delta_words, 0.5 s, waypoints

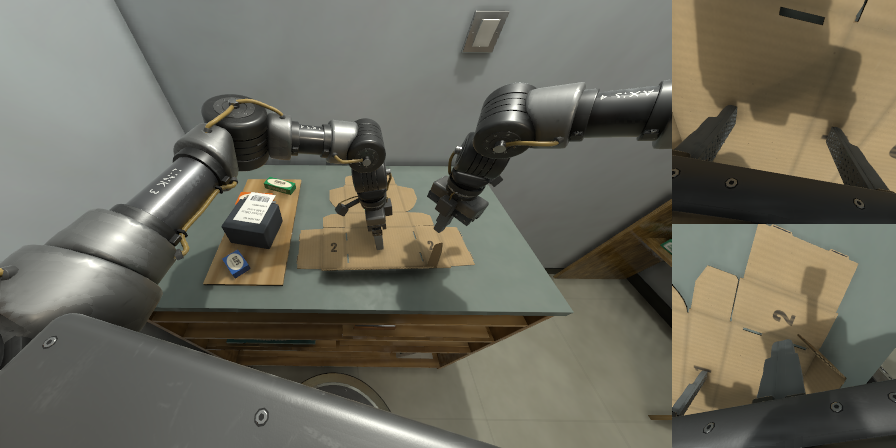R 266 438 370, -1 100 2, 56 2 -83, 0. L 123 514 416, 23 97 0, 1 0 100, 95. Base. Head 14 49. Camera 531, 0 76 65, 100 0 0

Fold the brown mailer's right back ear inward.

R right 33 down 14 away 44 ccw 22 tipright 1 L down 10 near 1 tipaway 0 open 1 B500500500 E499500
